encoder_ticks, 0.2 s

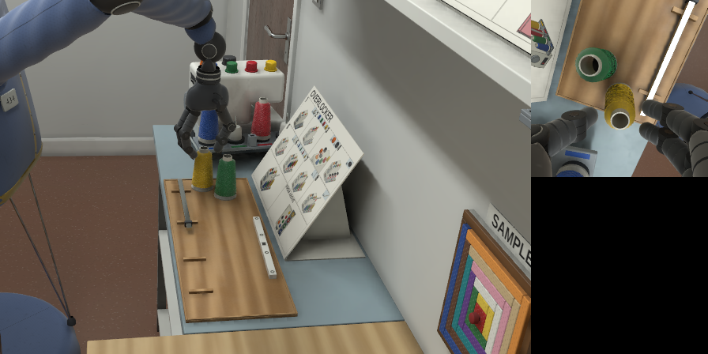R joints 129 23 -116 117 -65 28 -27, 639 -31 122, -1 0 -100, -87 -49 1, 52, tips 0 -38 177, 15 36 178, -15 36 178. Torso joints 469. Base. Camera 786 -1751 905, 1 90 -45, 100 3 8
3514,2305,726,3382,1307,2361,1739,52,0,-38,177,15,36,178,-15,36,178,469,0,0,2048

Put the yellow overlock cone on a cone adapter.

3499,2305,723,3388,1313,2340,1744,52,0,-38,177,15,37,178,-15,37,178,469,0,0,2048
